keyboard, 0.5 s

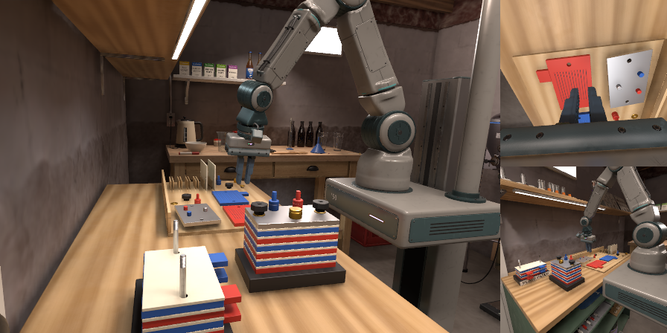R -12 180 841, -10 98 17, -96 -5 -28, 13. Base. Camera 1180, 1 17 99, 100 -4 0

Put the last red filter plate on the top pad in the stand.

> d4 f55 w59 k9 l5
